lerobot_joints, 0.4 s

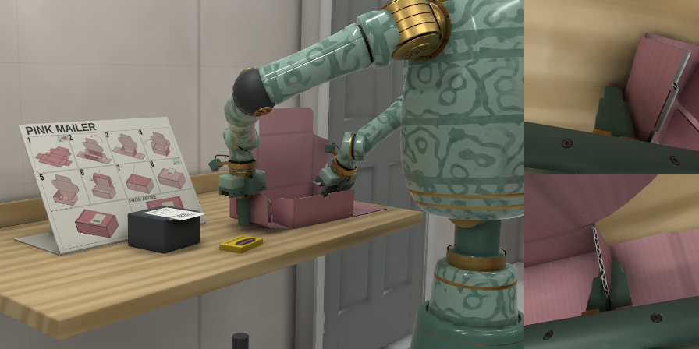R joints 70 19 -110 88 47 -76 123, 511 -88 20, 57 -4 -82, -8 -100 0, 2. L joints 66 39 -90 79 93 -74 60, 494 235 22, 4 -8 -100, -8 -99 8, 0. Torso joints 391. Base. Camera -669 1373 386, 69 -71 -15, -72 -70 1
{"right_j1.pos": 69.7, "right_j2.pos": 19.4, "right_j3.pos": -110.1, "right_j4.pos": 87.9, "right_j5.pos": 47.2, "right_j6.pos": -75.8, "right_j7.pos": 122.5, "right_grip.pos": 2, "left_j1.pos": 65.9, "left_j2.pos": 39.1, "left_j3.pos": -90.5, "left_j4.pos": 79.4, "left_j5.pos": 93.2, "left_j6.pos": -74.3, "left_j7.pos": 59.6, "left_grip.pos": 0, "t1.pos": 391.4, "forward.pos": 0.0, "left.pos": 0.0, "turn_left.pos": 0.0}

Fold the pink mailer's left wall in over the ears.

{"right_j1.pos": 69.4, "right_j2.pos": 19.3, "right_j3.pos": -110.3, "right_j4.pos": 87.7, "right_j5.pos": 46.3, "right_j6.pos": -75.6, "right_j7.pos": 122.8, "right_grip.pos": 0, "left_j1.pos": 63.9, "left_j2.pos": 46.5, "left_j3.pos": -85.2, "left_j4.pos": 88.1, "left_j5.pos": 94.5, "left_j6.pos": -64.9, "left_j7.pos": 54.8, "left_grip.pos": 0, "t1.pos": 391.1, "forward.pos": 0.1, "left.pos": -0.1, "turn_left.pos": 0.0}
